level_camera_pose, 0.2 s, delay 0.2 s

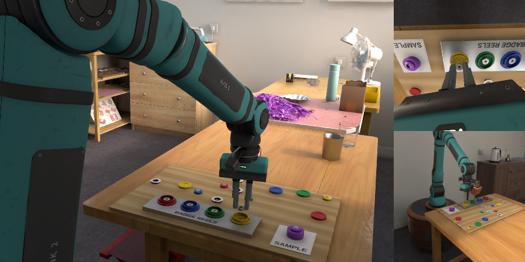R 122 441 863, 0 100 0, -97 0 23, 17. Camera 508, 1 29 96, 100 -3 0
R530610466500600500403500523017

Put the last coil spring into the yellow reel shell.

R530615466500600500403500523011
